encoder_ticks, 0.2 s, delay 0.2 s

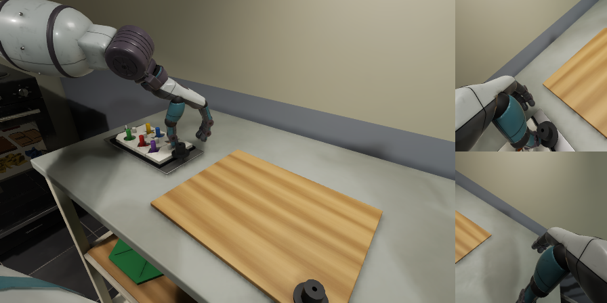R joints 11 67 83 126 80 -115 25, 383 -622 232, 1 0 -100, 94 -34 0, 119, tips 21 -14 152, 30 130 154, 6 130 155. L joints 143 38 -102 115 73 -57 50, 712 -18 54, 0 0 -100, -82 58 0, 60, tips 17 -14 154, 34 -94 154, 9 -94 154. Torso joints 273. Camera 175 -281 362, 83 24 -51, 29 -96 3
2170,2808,2996,3478,2959,742,2333,119,21,-14,152,30,130,154,6,130,155,3671,2484,888,3362,2881,1405,2614,60,17,-14,154,34,-94,154,9,-94,154,273

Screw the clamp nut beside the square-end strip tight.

2170,2808,2997,3479,2960,741,2334,119,21,-14,152,30,130,154,6,130,155,3665,2445,896,3356,2864,1393,2652,49,22,-25,153,34,-94,154,9,-94,154,274
